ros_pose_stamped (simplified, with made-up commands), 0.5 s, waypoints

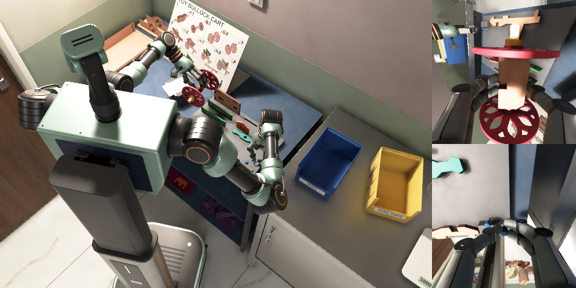R 342 -388 80, -18 10 -98, -48 -88 0, 4, tips 0 -11 145, 12 8 144, -12 12 147. L 589 -96 193, -23 -68 -70, 23 66 -72, 42, tips 0 44 146, 12 -15 146, -12 -15 146. Base. Camera -459 -390 1367, 54 12 -83, 21 -98 0
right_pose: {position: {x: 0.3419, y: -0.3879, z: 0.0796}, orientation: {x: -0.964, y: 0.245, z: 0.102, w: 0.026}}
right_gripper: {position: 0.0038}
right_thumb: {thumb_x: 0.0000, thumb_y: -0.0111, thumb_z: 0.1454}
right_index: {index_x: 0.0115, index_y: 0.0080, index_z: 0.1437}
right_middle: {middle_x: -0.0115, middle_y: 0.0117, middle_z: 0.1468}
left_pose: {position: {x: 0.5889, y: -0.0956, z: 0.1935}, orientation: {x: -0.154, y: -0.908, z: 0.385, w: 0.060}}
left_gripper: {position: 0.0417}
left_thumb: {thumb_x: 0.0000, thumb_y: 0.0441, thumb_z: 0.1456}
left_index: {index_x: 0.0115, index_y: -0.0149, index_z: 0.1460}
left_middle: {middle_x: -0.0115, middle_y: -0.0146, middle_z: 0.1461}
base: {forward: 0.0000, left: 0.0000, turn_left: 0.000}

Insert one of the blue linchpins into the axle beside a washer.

right_pose: {position: {x: 0.3425, y: -0.3856, z: 0.0884}, orientation: {x: -0.969, y: 0.222, z: 0.099, w: 0.036}}
right_gripper: {position: 0.0000}
right_thumb: {thumb_x: 0.0000, thumb_y: -0.0071, thumb_z: 0.1435}
right_index: {index_x: 0.0115, index_y: 0.0096, index_z: 0.1437}
right_middle: {middle_x: -0.0115, middle_y: 0.0062, middle_z: 0.1449}
left_pose: {position: {x: 0.5889, y: -0.0957, z: 0.1939}, orientation: {x: -0.154, y: -0.908, z: 0.385, w: 0.060}}
left_gripper: {position: 0.0269}
left_thumb: {thumb_x: 0.0000, thumb_y: 0.0212, thumb_z: 0.1419}
left_index: {index_x: 0.0115, index_y: 0.0024, index_z: 0.1388}
left_middle: {middle_x: -0.0115, middle_y: 0.0023, middle_z: 0.1389}
base: {forward: -0.0001, left: -0.0001, turn_left: 0.000}
